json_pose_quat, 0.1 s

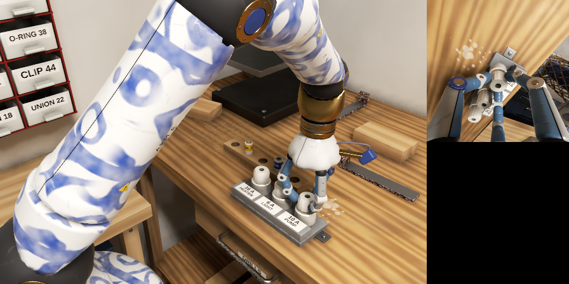R 489 -179 947, 0 1 -100, -93 37 1, 29, tips 0 -22 147, 19 11 147, -21 13 147. Base. Camera -102 -328 1445, 73 44 -53, 50 -87 -4
{"arm": {"position": [0.489, -0.179, 0.947], "rotation": [0.001, -0.561, 0.828, 0.004], "gripper": 0.029, "thumb": [0.000, -0.022, 0.147], "index": [0.019, 0.011, 0.147], "middle": [-0.021, 0.013, 0.147]}, "base": [0.000, 0.000, 0.000]}

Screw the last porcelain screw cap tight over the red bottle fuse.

{"arm": {"rotation": [0.001, -0.425, 0.905, 0.004], "gripper": 0.013, "thumb": [0.000, -0.010, 0.141], "index": [0.000, 0.001, 0.137], "middle": [-0.003, 0.001, 0.138]}}
